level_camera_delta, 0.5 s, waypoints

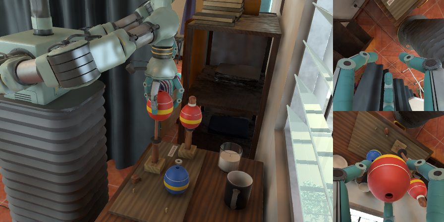R -2 372 814, 0 100 0, 30 0 95, 74, tips 0 -45 146, 39 22 146, -39 23 146. L -7 323 1150, 0 100 0, -50 0 -87, 47, tips 0 31 147, 27 -16 147, -28 -16 147. Base. Camera 1570, 2 44 90, 100 -5 0

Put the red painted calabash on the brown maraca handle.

R490475554500500500485t500510498i487493497m512491498 L500501501500499500501t500500500i500501500m500500500 B499499500
